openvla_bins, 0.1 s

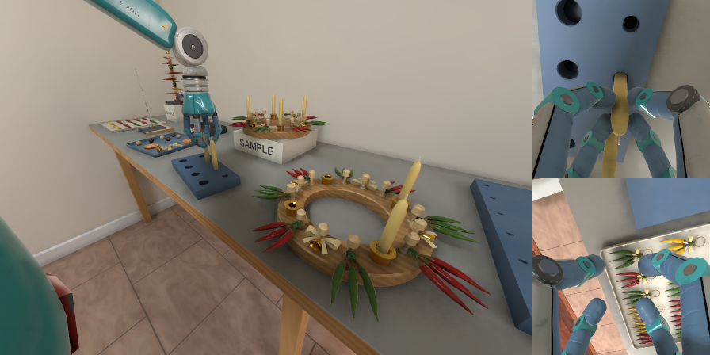R 426 25 -67, -1 88 47, 98 9 -16, 40, tips 0 -27 123, 26 0 123, 0 27 123, -27 0 123. L -171 -98 496, 0 88 47, -5 -47 88, 18, tips 0 16 122, 15 0 122, 0 -16 122, -15 0 122. Base. Head 38 29. Camera 234, 0 -88 -48

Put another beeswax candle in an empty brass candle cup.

128 128 128 128 128 128 81 128 128 128 128 128 128 128 128 128 128 128 128 128 128 128 128 128 128 33 128 127 128 126 128 128 128 129 128 130 128 128 128 128 128 128 128
